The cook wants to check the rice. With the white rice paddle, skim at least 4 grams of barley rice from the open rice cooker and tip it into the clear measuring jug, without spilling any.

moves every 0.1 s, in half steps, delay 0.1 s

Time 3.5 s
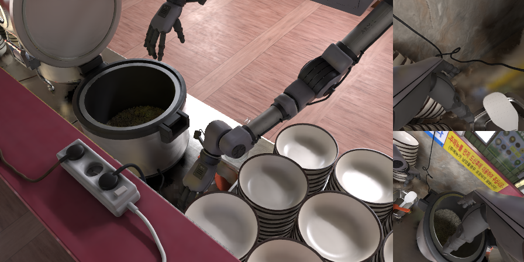C548 R476663491500600500434500425096t515488623i526605624m505606625r484606622l460602603e486592588 L493735398500600500566500575096t515512623i526395624m505394625r484394622l460398603e583658441

hold
L496496498
L492488494498502502500
L482474486496502506500
L476464481496502508500
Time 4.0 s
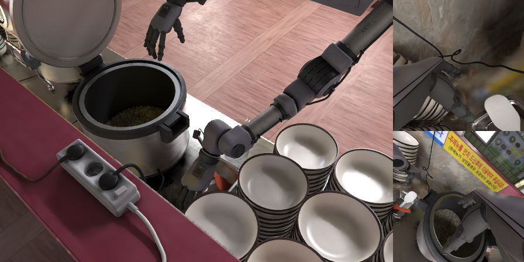C548 R476663491500600500434500425096t515488623i526605624m505606625r484606622l460602603e486592588 L492733397499600499567502574096t515512623i526395624m505394625r484394622l460398603e583658441

L469448473494504510500
L465438469492504510500
L465428463492502512500
L469422463492500512500
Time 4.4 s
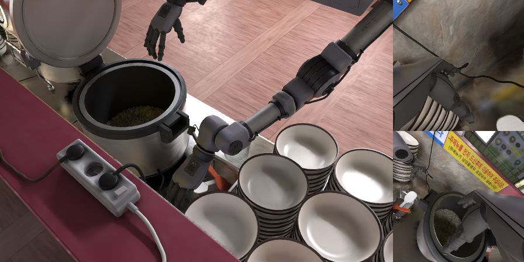C548 R476663491500600500434500425096t515488623i526605624m505606625r484606622l460602603e486592588 L484721391491599494568510572096t515512623i526395624m505394625r484394622l460398603e581655439

L477416461492498510500
L483410464494498510500
L491408464494496508500
L501412468496492508500
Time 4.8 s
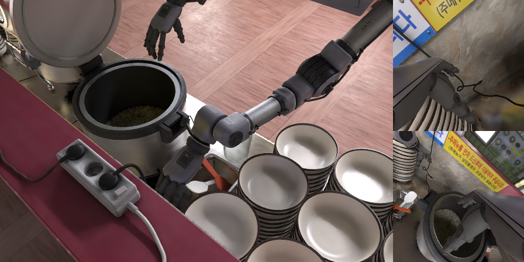C548 R476663491500600500434500425096t515488623i526605624m505606625r484606622l460602603e486592588 L479702382484598488566520572096t515512623i526395624m505394625r484394622l460398603e580653437

L511414474498492506500
L519422478500492504500
L522434483500490504500
L524444489502490504500
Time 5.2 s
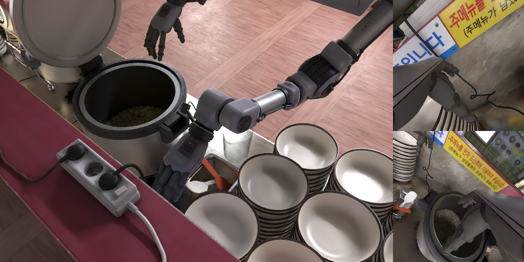C548 R476663491500600500434500425096t515488623i526605624m505606625r484606622l460602603e486592588 L482683377480597486561523576096t515512623i526395624m505394625r484394622l460398603e580654437

L522458495502492502500
L516472496
L508484500500498500500
L504496500
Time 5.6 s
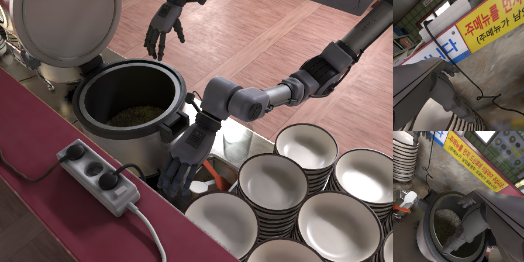C548 R476663491500600500434500425096t515488623i526605624m505606625r484606622l460602603e486592588 L486675375479597486557524579096t515512623i526395624m505394625r484394622l460398603e581655438

hold
hold
hold
B500500505
B499498518
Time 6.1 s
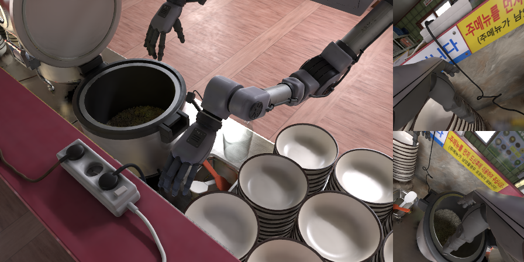C548 R476663491500600500434500425096t515488623i526605624m505606625r484606622l460602603e486592588 L487675375479597486556524579096t515512623i526395624m505394625r484394622l460398603e581655439

B498496535
B498495549
B498495560
B497494564
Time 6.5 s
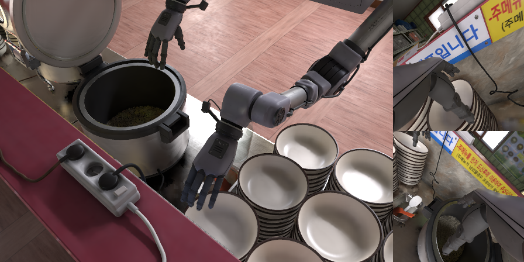C548 R478663477500600500443500418096t515488623i526605624m505606625r484606622l460602603e478592577 L502675364481597483546524585096t515512623i526395624m505394625r484394622l460398603e587655438

B497494563
B497494557
B498495547
B499497532
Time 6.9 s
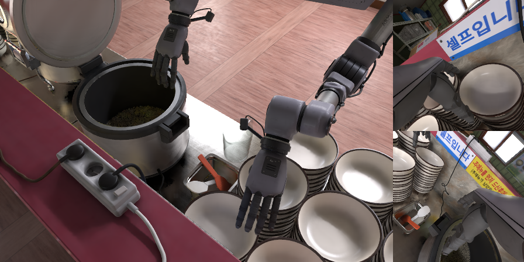C548 R484663457500600500459500409096t515488623i526605624m505606625r484606622l460602603e466592555 L530675350485597480530524593096t515512623i526395624m505394625r484394622l460398603e600655439

B499499515
hold
hold
hold
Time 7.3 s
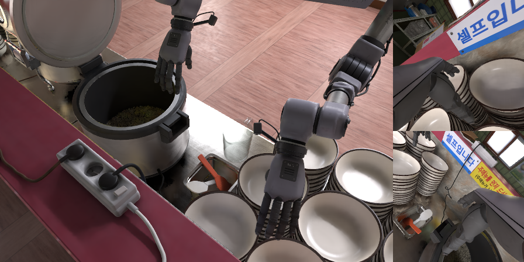C548 R486663453500600500463500407096t515488623i526605624m505606625r484606622l460602603e463592547 L536675348485597480526524594096t515512623i526395624m505394625r484394622l460398603e604655440

hold
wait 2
Rr500495501
Rr502472499l503485506
Rr505440477l510454501
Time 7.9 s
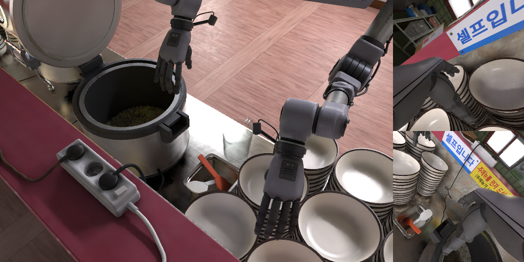C548 R486663453500600500463500407096t515488623i526605624m505606625r484605622l460602603e463592547 L536675348486597479526524594096t515512623i526395624m505394625r484394622l460398603e604655440

Rr504441451l513437477
Rr502465451l509453453
Rr500491466
Rl500498479
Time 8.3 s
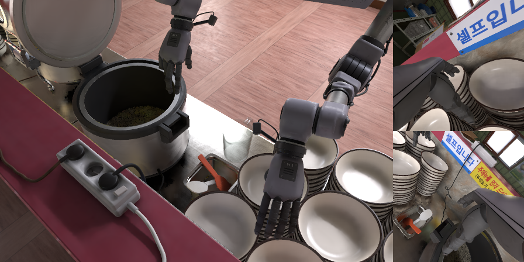C548 R486663453500600500463500407096t515488623i526605624m505606625r489540575l474536574e463592547 L536675348486597479526524594096t515512623i526395624m505394625r484394622l460398603e604655440

Rr500500494l500499494
Rl500500496
R500500500499502497500
R501502498498506495500
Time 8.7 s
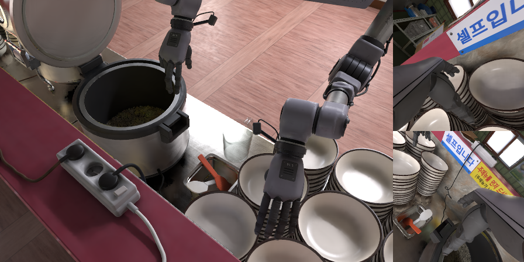C548 R486663453500600500463500407096t515488623i526605624m505606625r489540566l473537561e463592547 L536675348486597479526524594096t515512623i526395624m505394625r484394622l460398603e604655440

R501504496497510492500
R507506494495516490500
R505504493493520484500
R507506492491524479500
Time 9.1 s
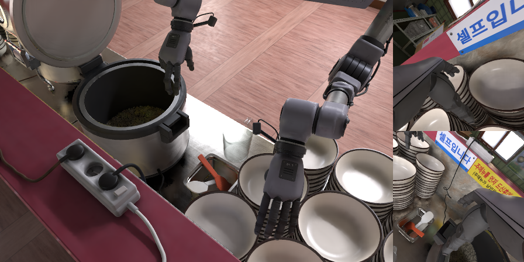C548 R487664452506600497456500410096t515488623i526605624m505606625r489540566l473537560e464596548 L536675348485597479526524594096t515512623i526395624m505394625r484394622l460398603e604655440

R506508490492528477500
R511510487489534474500
R510510487487538472500
R508510486487542467500
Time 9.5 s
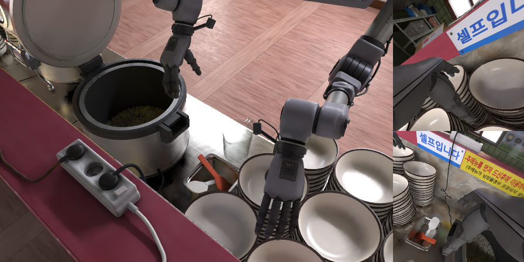C548 R490666449524596485435504424096t515488623i526605624m505606625r489540566l473537560e464602549 L536675348486597479526524594096t515512623i526395624m505394625r484394622l460398603e604655440

R509510482487546463500
R507512481484550459500
R508512479484552457500
R508512479484556453500
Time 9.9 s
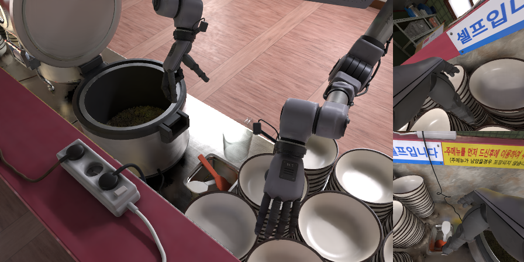C548 R492668444541583463415519450096t515488623i526605624m505606625r489540566l473537560e466612550 L536675348486597479526524594096t515512623i526395624m505394625r484394622l460398603e604655440

R506512479483558450500
R503514482484560449500
R503516482484562447500
R503518482485564445500
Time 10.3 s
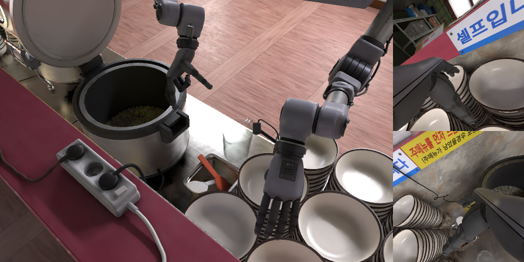C548 R494670438545560434414549485096t515488623i526605624m505606625r489540566l473537560e470625551 L536675348486597479526524594096t515512623i526395624m505394625r484394622l460398603e604655440

R503518482486566443500
R502520484485568438500
R503524486485568438500
R504526491487568439500
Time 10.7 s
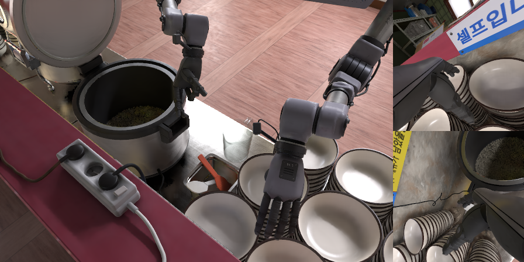C548 R493673434526534409445582515096t515488623i526605624m505606625r489540566l473537560e477639551 L536675348486597479526524594096t515512623i526395624m505394625r484394622l460398603e604655440

R507528492490568438500
R508530495490568438500
R512532496491568436500
R516534498492566437500
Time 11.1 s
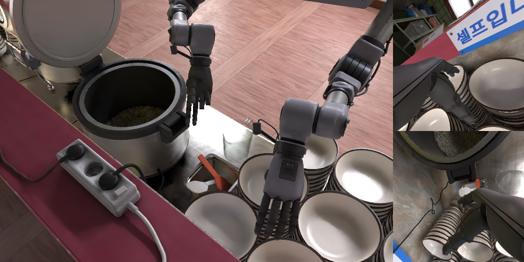C548 R494679432489522403499598522096t515488623i526605624m505606625r489540566l473537560e487653549 L536675348486597479526524594096t515512623i526395624m505394625r484394622l460398603e604655440

R520532497492564439500
R524532499493564441500
R528534500495560442500
R532532500497558443500
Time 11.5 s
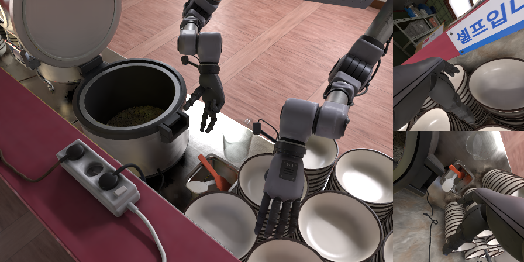C548 R497686432455530416550586503096t515488623i526605624m505606625r489540566l473537560e498664546 L536675348486597479526524594096t515512623i526395624m505394625r484394622l460398603e604655440

R535528499498556445500
R537526497497554447500
R537524497498548450500
R537522497498544454500
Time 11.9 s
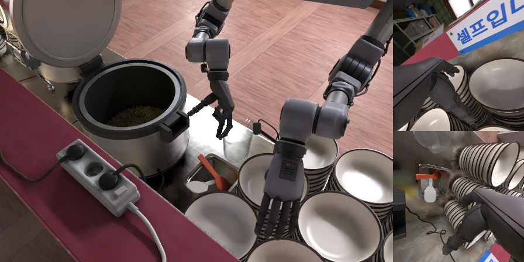C548 R504694432440550438576559474096t515488623i526605624m505606625r489540566l473537560e510672542 L536675348486597479526524594096t515512623i526395624m505394625r484394622l460398603e604655440

R537518497500542457500
R537516497501540460500
R534512496501536464500
R530510495502530468500
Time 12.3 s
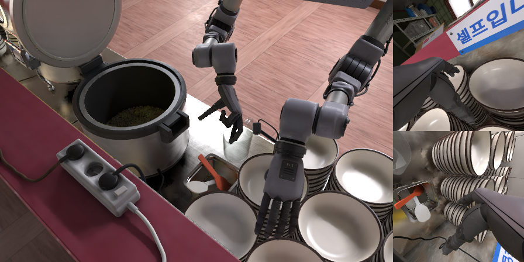C548 R512698432442567455580536451096t515488623i526605624m505606625r489540566l473537560e519676539 L536675348486597479526524594096t515512623i526395624m505394625r484394622l460398603e604655440

R527508496502526473500
R525506497501524477500
R520504497501520481500
R514504497501514486500
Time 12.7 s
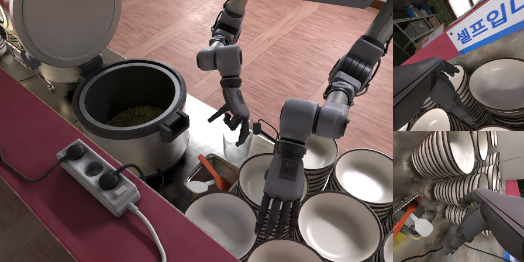C548 R519700432450580468572519434096t515488623i526605624m505606625r489540566l473537560e525679537 L536675348486597479526524594096t515512623i526395624m505394625r484394622l460398603e604655440

R510502497500508489500
R505500498500504496500
hold
hold
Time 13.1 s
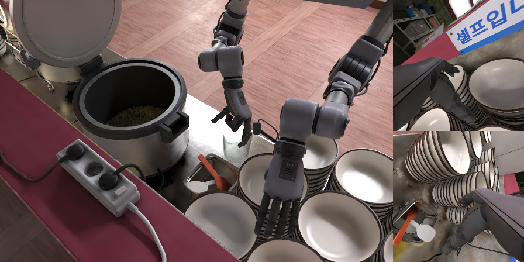C548 R521701431453584471570515430096t515488623i526605624m505606625r489540566l473537560e527679536 L536675348486597479526524594096t515512623i526395624m505394625r484394622l460398603e604655440

hold
hold
R503502499498500499500
R507508498494498498500
R514514497491498496500
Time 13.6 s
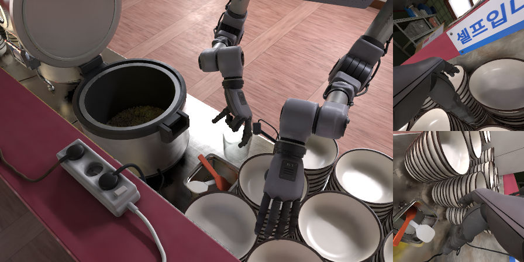C548 R521701431453583470570514430096t515488623i526605624m505606625r489540566l473537560e528679536 L536675348486597479526524594096t515512623i526395624m505394625r484394622l460398603e604655440

R520520497486498497500
R525524497480498496500
R524528499475500497500
R522528504475504499500
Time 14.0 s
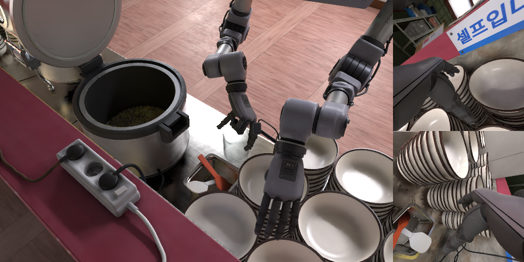C548 R526706430456580460571503430096t515488623i526605624m505606625r489540566l473537560e533679541 L536675348486597479526524594096t515512623i526395624m505394625r484394622l460398603e604655440

R519532512474508501500
R513532522473514502500
R502532533474520507500
R494532547477526510500
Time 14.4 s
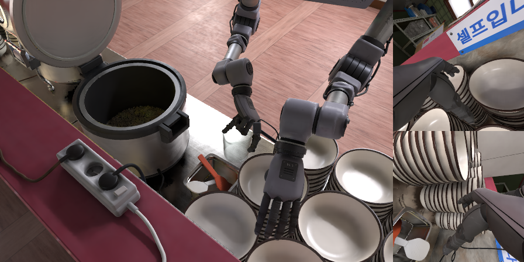C548 R529711432453572449566491426096t515488623i526605624m505606625r489540566l473537560e544677552 L536675348486597480526524594096t515512623i526395624m505394625r484394622l460398603e604655439

R488534560482530512500
R481534572487534516500
R477532581493536519500
R479530588499536519500
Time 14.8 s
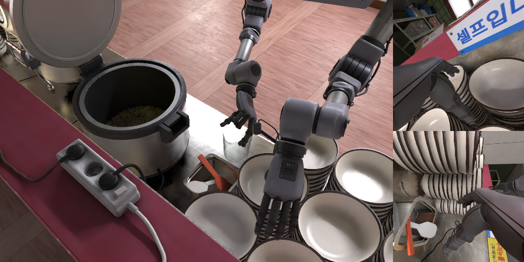C548 R525719447433559454547486413096t515488623i526605624m505606625r489540566l473537560e557671564 L536675348485597480526524594096t515512623i526395624m505394625r484394622l460398603e604655439

R480524584504532519500
R484520580506530517500
R488514570505524515500
R492510555504518512500
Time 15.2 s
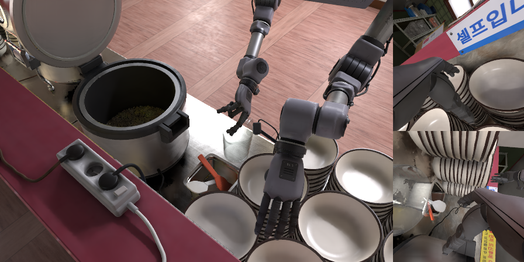C548 R520724466418551473527493404096t515488623i526605624m505606625r489540566l473537560e567664572 L536675348485597480526524594096t515512623i526395624m505394625r484394622l460398603e604655439

R493506534503512508500
R499502514503506503500
hold
hold
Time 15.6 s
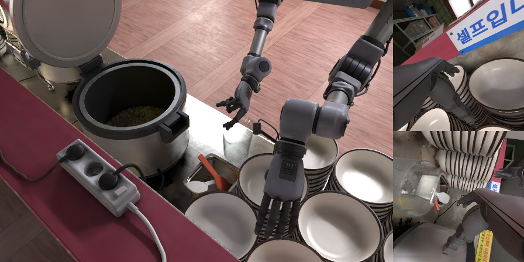C548 R519725473414547480520496402096t515488623i526605624m505606625r489540566l473537560e570662574 L536675348486597479526524594096t515512623i526395624m505394625r484394622l460398603e604655440

hold
hold
R491498507502506501500t500502501i500498501m500498500
R479494515504512501500t500505501i499495501m500494500
R465490525506518500500t500509501i499491501m500491500
